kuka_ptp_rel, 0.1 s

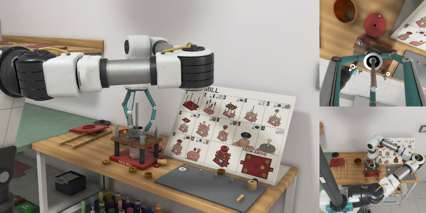R joints 102 63 -90 117 -84 95 -22, 424 -234 120, 0 -1 -100, -25 -97 0, 53, tips 0 -32 199, 29 17 199, -28 17 199. Torso joints 324. Base. Camera -531 -906 471, 83 50 -22, 52 -85 2

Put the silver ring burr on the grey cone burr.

PTP_REL {A1 -0.22, A2 0.17, A3 -0.07, A4 0.16, A5 -0.21, A6 -0.20, A7 -0.02}
GRIP(37.9)
